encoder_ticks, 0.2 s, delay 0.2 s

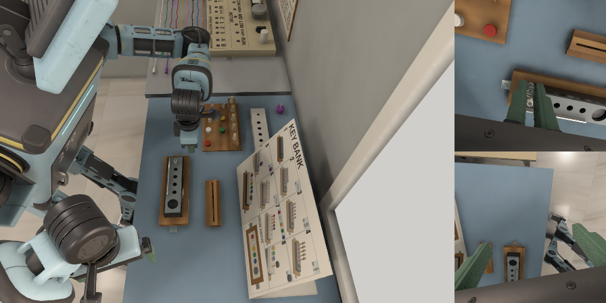R joints 138 68 -85 119 -70 108 -66, 394 -331 304, 0 -1 -100, -86 -50 0, 110. L joints 101 30 -78 117 81 -100 99, 411 93 117, -1 0 -100, 24 -97 0, 11. Torso joints 416. Base. Camera 609 -436 920, -9 55 -83, 98 19 2
3613,2819,1083,3398,1249,3279,1300,110,3195,2388,1166,3379,2969,909,3172,11,416,0,0,2048

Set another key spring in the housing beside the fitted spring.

3612,2818,1082,3398,1248,3278,1300,110,3203,2300,1094,3406,2950,946,3296,0,417,0,0,2048
